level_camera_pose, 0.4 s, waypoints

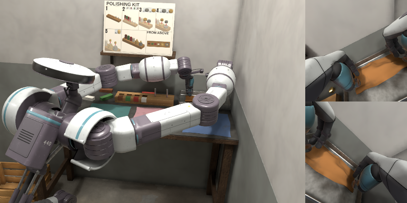R 445 715 1653, 17 99 2, 12 -4 99, 10, tips 21 43 154, 30 73 155, 6 73 155. L 257 716 1678, 14 99 3, -11 4 -99, 11, tips 21 -42 153, 30 -73 154, 5 -74 155. Base. Camera 1582, 1 43 91, 100 -3 0
R611679663517599502512496599010t500500500i500500500m500500500 L564679670514599503489504401011t500500500i500500500m500500500 B500500500

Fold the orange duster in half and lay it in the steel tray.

R610681660517599502511496599036t500487500i500513500m500513500 L564682667514599502489503401039t500515500i500485500m500485500
